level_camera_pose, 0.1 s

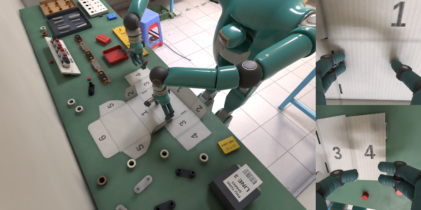R -99 702 746, 10 98 -19, -54 21 81, 30, tips 0 -24 130, 12 23 131, -12 23 131. L 18 732 487, 7 100 3, -55 2 83, 80, tips 0 49 145, 12 -48 146, -12 -48 147. Base. Camera 751, 0 82 57, 100 1 0
R475675437510598481446521581030t500500500i500500500m500500500 L505683372507600503445502583080t500500500i500500500m500500500 B500500500

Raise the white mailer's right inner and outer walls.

R473682439510598481445521581030 L505687372508599507445499583076i500507502m500499500
